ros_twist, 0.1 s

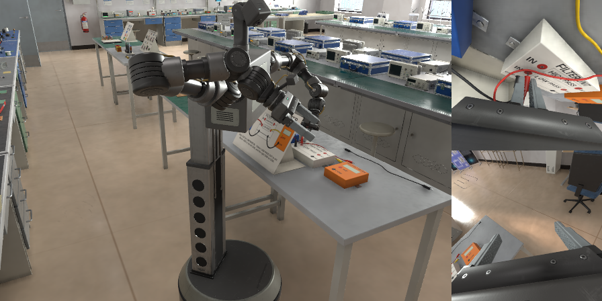R 412 -450 458, 82 8 -57, 6 -100 -6, 110. L 278 378 74, -19 -66 -73, 96 -27 0, 11. Base. Camera 526 -1457 838, -32 85 -42, 94 35 -1

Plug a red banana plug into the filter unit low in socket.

right_twist: {linear: {x: 0.000, y: 0.000, z: 0.000}, angular: {x: 0.00, y: 0.00, z: 0.00}}
right_gripper: {position: 0.110}
left_twist: {linear: {x: 0.000, y: -0.001, z: -0.033}, angular: {x: 0.00, y: 0.00, z: 0.00}}
left_gripper: {position: 0.000}
cmd_vel: {linear: {x: 0.000, y: 0.000}, angular: {z: 0.00}}
